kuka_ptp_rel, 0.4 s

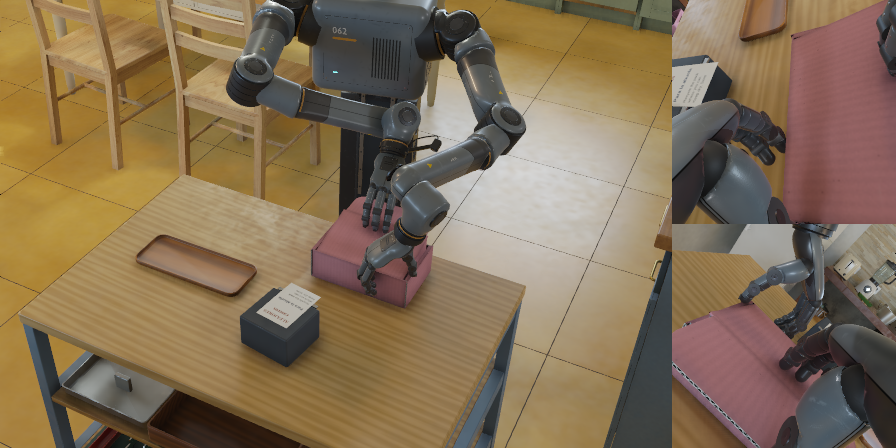R joints 83 20 -95 112 33 -96 118, 469 128 101, 20 -5 -98, 98 -5 20, 91, tips 17 -8 123, 28 99 125, 6 100 125, -17 100 121. L joints 58 40 -44 69 85 -84 -39, 640 174 77, -20 21 -96, -26 93 25, 71, tips 16 -3 124, 28 -90 124, 6 -90 125, -16 -89 121. Torso joints 684. Base. Camera 2045 381 1278, -78 -18 -60, -24 97 2

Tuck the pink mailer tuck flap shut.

R: PTP_REL {A1 1.45, A2 -1.28, A3 -2.69, A4 -0.83, A5 -4.07, A6 -2.55, A7 1.29}
R: GRIP(89.4)
L: PTP_REL {A1 0.06, A2 -0.45, A3 -0.18, A4 -0.89, A5 -0.14, A6 0.25, A7 -0.50}
L: GRIP(52.7)
L: SET_thumb({thumb_x -0.5, thumb_y -3.1, thumb_z -0.3})
L: SET_index({index_x 0.0, index_y 3.0, index_z -0.1})
L: SET_middle({middle_x 0.0, middle_y 1.0, middle_z 0.0})
L: SET_ring({ring_x 1.0, ring_y 1.0, ring_z 0.0})
